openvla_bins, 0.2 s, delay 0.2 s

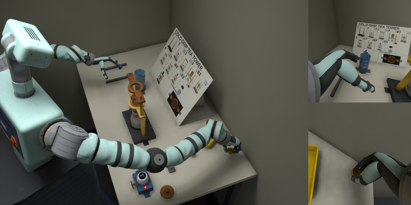R 339 212 1424, 2 67 75, 100 -5 3, 20, tips 13 22 104, 19 55 106, 3 53 105. L -203 -152 1601, 60 78 15, -63 58 -51, 81, tips 13 9 103, 17 -88 105, 3 -88 105. Base. Camera 2012, -1 -67 -75

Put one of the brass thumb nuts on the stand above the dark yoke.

99 102 124 128 109 108 15 128 128 128 128 128 128 128 128 128 128 128 128 128 128 128 255 128 128 128 128 128 128 128 128 128 128 128 128
